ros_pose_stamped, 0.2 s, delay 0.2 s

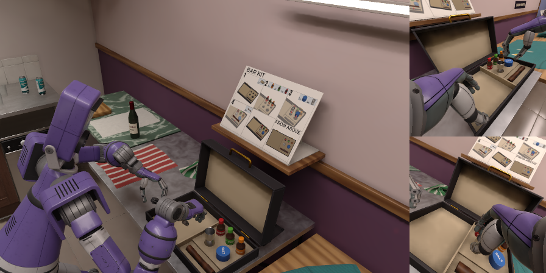R 438 -302 164, 16 22 -96, 97 13 19, 26, tips 15 26 124, 21 68 126, 4 67 126, -12 67 121. L 394 -83 144, -16 -38 -91, -92 39 -1, 60, tips 15 -9 125, 22 -84 126, 3 -84 125, -13 -85 122. Base. Camera -101 -1149 1077, 51 71 -48, 81 -58 0
right_pose: {position: {x: 0.4380, y: -0.3017, z: 0.1635}, orientation: {x: -0.644, y: -0.753, z: -0.137, w: 0.013}}
right_gripper: {position: 0.0265}
right_thumb: {thumb_x: 0.0147, thumb_y: 0.0259, thumb_z: 0.1243}
right_index: {index_x: 0.0208, index_y: 0.0678, index_z: 0.1256}
right_middle: {middle_x: 0.0039, middle_y: 0.0669, middle_z: 0.1256}
right_ring: {ring_x: -0.0123, ring_y: 0.0674, ring_z: 0.1213}
left_pose: {position: {x: 0.3943, y: -0.0834, z: 0.1443}, orientation: {x: 0.538, y: -0.816, z: 0.119, w: 0.174}}
left_gripper: {position: 0.0598}
left_thumb: {thumb_x: 0.0151, thumb_y: -0.0091, thumb_z: 0.1247}
left_index: {index_x: 0.0215, index_y: -0.0843, index_z: 0.1259}
left_middle: {middle_x: 0.0034, middle_y: -0.0835, middle_z: 0.1250}
left_ring: {ring_x: -0.0126, ring_y: -0.0847, ring_z: 0.1218}
base: {forward: 0.0000, left: 0.0000, turn_left: 0.000}

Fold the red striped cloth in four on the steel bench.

right_pose: {position: {x: 0.4377, y: -0.3007, z: 0.1638}, orientation: {x: -0.643, y: -0.753, z: -0.136, w: 0.012}}
right_thumb: {thumb_x: 0.0146, thumb_y: 0.0262, thumb_z: 0.1243}
right_index: {index_x: 0.0209, index_y: 0.0685, index_z: 0.1254}
right_middle: {middle_x: 0.0039, middle_y: 0.0670, middle_z: 0.1256}
right_ring: {ring_x: -0.0123, ring_y: 0.0669, ring_z: 0.1213}
left_pose: {position: {x: 0.3942, y: -0.0824, z: 0.1443}, orientation: {x: 0.538, y: -0.816, z: 0.120, w: 0.174}}
left_gripper: {position: 0.0600}
left_thumb: {thumb_x: 0.0150, thumb_y: -0.0083, thumb_z: 0.1247}
left_index: {index_x: 0.0215, index_y: -0.0842, index_z: 0.1259}
left_middle: {middle_x: 0.0034, middle_y: -0.0837, middle_z: 0.1251}
left_ring: {ring_x: -0.0129, ring_y: -0.0850, ring_z: 0.1219}
base: {forward: 0.0041, left: 0.0227, turn_left: 0.000}
